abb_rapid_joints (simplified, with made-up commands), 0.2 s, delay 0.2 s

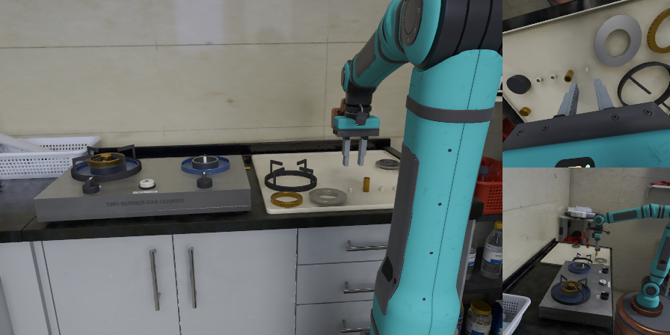R joints 9 -11 118 1 73 -9, 526 -71 93, 0 2 -100, 0 100 2, 30. Camera -461 302 402, 95 -9 -30, -10 -99 -2
MoveAbsJ [9.1,-11.0,117.7,0.9,73.2,-9.3], v10, fine, tool0;
g_MoveTo 30.3;

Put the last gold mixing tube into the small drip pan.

MoveAbsJ [13.9,-10.5,118.9,0.3,71.5,-13.9], v100, fine, tool0;
